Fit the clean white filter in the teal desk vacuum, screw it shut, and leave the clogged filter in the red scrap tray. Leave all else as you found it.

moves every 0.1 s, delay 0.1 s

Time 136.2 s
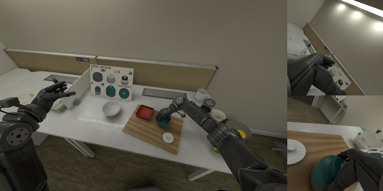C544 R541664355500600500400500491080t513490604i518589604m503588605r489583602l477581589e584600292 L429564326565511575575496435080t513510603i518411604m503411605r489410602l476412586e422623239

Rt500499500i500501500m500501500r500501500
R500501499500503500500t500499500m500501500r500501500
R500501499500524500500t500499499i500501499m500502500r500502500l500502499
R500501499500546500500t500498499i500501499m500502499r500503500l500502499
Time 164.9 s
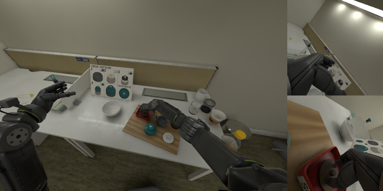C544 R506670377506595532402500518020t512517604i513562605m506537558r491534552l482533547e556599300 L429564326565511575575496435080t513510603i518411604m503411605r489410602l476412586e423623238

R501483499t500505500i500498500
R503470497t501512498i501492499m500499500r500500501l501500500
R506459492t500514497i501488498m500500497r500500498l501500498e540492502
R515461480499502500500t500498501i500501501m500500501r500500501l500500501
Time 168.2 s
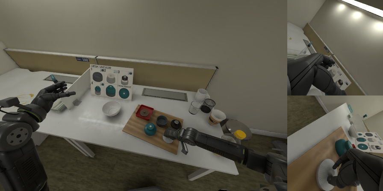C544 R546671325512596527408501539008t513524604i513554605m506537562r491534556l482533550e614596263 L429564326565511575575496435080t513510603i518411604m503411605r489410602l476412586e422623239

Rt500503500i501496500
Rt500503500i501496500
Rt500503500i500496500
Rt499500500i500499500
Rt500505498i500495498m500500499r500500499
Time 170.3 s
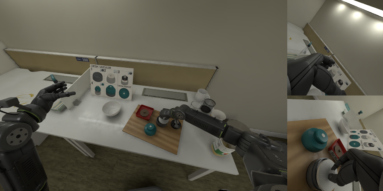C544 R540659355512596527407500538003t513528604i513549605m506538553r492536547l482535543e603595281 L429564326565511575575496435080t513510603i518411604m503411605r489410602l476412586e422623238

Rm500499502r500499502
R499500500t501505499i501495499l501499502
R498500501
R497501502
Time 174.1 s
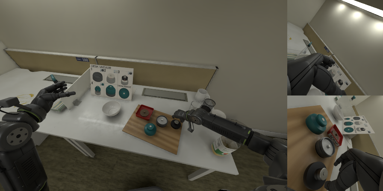C544 R564657351518595526417500556028t513511604i512567606m505536562r492534556l482533550e616588271 L429564326565511575575496435080t513510603i518411604m503411605r489410602l476412586e422623239

hold
R499506499
R499513499
R499519498
R499520499t500503500i500497500
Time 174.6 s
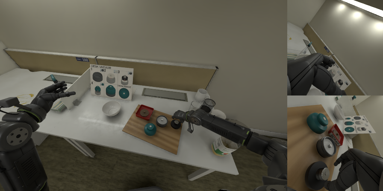C544 R564660351518595526417500556028t513511604i512567606m505536562r492534556l482533550e615589271 L429564326565511575575496435080t513510603i518411604m503411605r489410602l476412586e422623239

R499518499t500505500i500495500
R500514499t500505500i500495500
R500509499t500505500i500493500
Rt500504500i500493500
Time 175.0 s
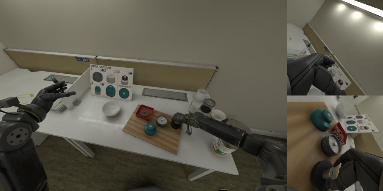C544 R564666351518595526417500556022t513515605i513563606m505536562r492534556l482533550e613592271 L429564326565511575575496435080t513510603i518411604m503411605r489410602l476412586e422623239

Rt500504500i500493500
Rt500501500i500493500
Rt500504499i501493498
Rt501513497i502486495m500500498r500500498l500500498
Rt501521494i503480492m500500497
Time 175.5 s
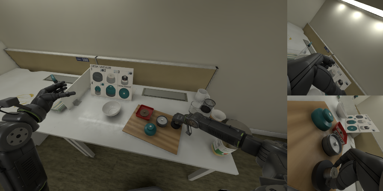C544 R564666351518595526417500556017t513517605i512557606m505536562r492534556l482533550e613592271 L429564326565511575575496435080t513510603i518411604m503411605r489410602l476412586e422623239

Rt502522494r500500497
R499498499t502522494i503480493m500500497l501500498
R499496499r500500498
R499487499m500500497r500500498l501500498
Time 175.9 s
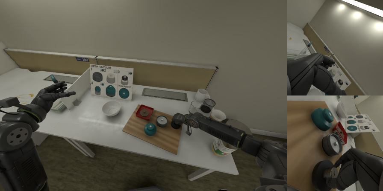C544 R564666351518595526417500556015t513518604i512555605m505536558r492534553l483533547e612592271 L429564326565511575575496435080t513510603i518411604m503411605r489410602l476412586e422623239

R498471499r500500498l500500498
R487462502500497500500
R469465506500492500500m500500498r500500498l500500498
R453476509500488500500
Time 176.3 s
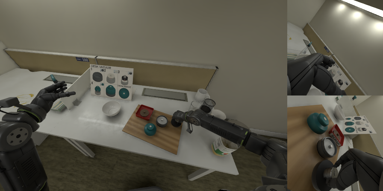C544 R560657352517595526416500554015t513518604i512555605m505536555r492534550l483533545e614589272 L429564326565511575575496435080t513510603i518411604m503411605r489410602l476412586e422623239

R442488511500486500500m500500498r500500498l500501499
R444495511500486500500
R452499509500488500500
R468500506500492500500m500501499r499501499l500501499
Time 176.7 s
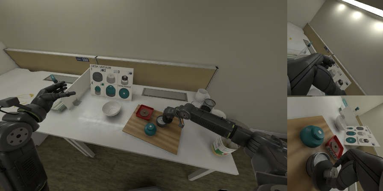C544 R545654355514595528409501542015t513518604i512556605m505536554r492534549l482534544e608592278 L429564326565511575576496435080t513510603i518411604m503411605r489410602l476412586e422623238

R482500502
R493499500
hold
Rr500501499
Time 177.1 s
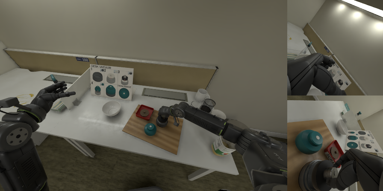C544 R538654356512595529407500537015t513518604i512556605m505537553r491535548l482535543e603594283 L429564326565511575575496435080t513510603i518411604m503411605r489410602l476412586e422623239

hold
R500500499
R501502498501500502500
R501505498502500505500
R502506498503500507500
R502506498503500506500
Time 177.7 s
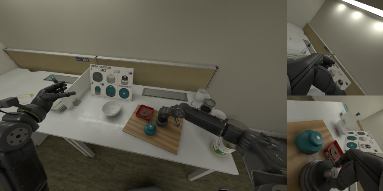C544 R538656356508595530407496537016t513518604i512556605m505537553r491535547l482535543e603595281 L429564326565511575575496435080t513510603i518411604m503411605r489410602l476412586e422623238

R502506498502500504500
R501505499
R501503499
R502501498
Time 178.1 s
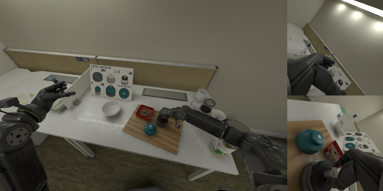C544 R539657356505595532408492537016t513518604i512556605m505537553r491535547l482535543e604595280 L429564326565511575575496435080t513510603i518411604m503411605r489410602l476412586e422623239

R501500498499500497500
R499500499498500494500
R497502500497500492500
R496504501497500492500
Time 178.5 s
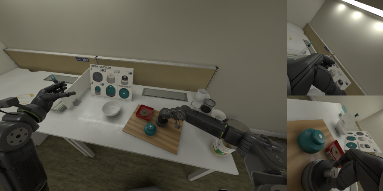C544 R539658356509595530407497537015t513518604i512556605m505537553r491535547l482535543e603595281 L429564326565511575575496435080t513510603i518411604m503411605r489410602l476412586e422623239

R496506501
R497507500
hold
hold
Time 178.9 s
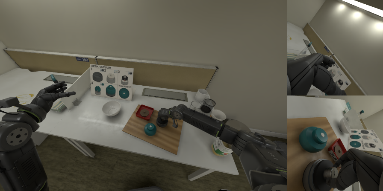C544 R538660356514595528407502537015t513518604i512556605m505537553r491535547l482535543e601596283 L429564326565511575575496435080t513510603i518411604m503411605r489410602l476412586e422623238

R500500499
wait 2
R500500499500499500500t501511498i502490498
Rt501500500i500499500
Rt500499500i500501500
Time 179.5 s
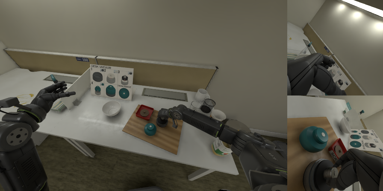C544 R538661356513595529407502537016t513518604i512556605m505537553r491535547l482535543e600597283 L429564326565511575575496435080t513510603i518411604m503411605r489410602l476412586e422623239

R500499499500501500500t500498500i500501500
R500494499t500498500i500502500
R500487499t500498500i500502500
R500480499t500493500i500509500m500499503r500500502l500500502
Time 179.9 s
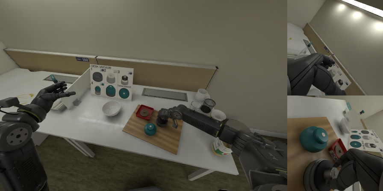C544 R538660356514595528407502537020t513515604i512558606m505537553r491535547l482535543e601596283 L429564326565511575575496435080t513510603i518411604m503411605r489410602l476412586e422623238

R498477498500499500500t500499500i500504500m500500505r500499503l500499503
R491479493496497501500t500496500i500507500m500500506r500499506l500499505
R480483486492494502500t500492500i500510500m500500505r500499505l500499504
R470491479488491504500t500486500i501515500m500500504
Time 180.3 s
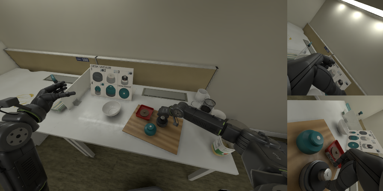C544 R537654356513595528407502537026t513512604i512564606m505537557r492534551l482534546e602594283 L429564326565511575575496435080t513510603i518411604m503411605r489410602l476412586e422623239

R463497475485489505500t500483500i501517500m500500503r500500502
R460502472484488506500t500485499i500516498r500500502l500500501
R459503472484488506500i500510498
R465502475486490505500t500496499
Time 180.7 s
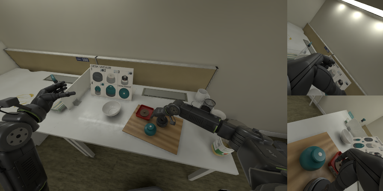C544 R526652348506599514403502526054t513494604i513585605m505537562r492534554l482533549e598595287 L429564326565511575576496435080t513510603i518411604m503411605r489410602l476412586e422623239

R473502481489492504500l501500501
R484501488493495502500
R492500493
hold
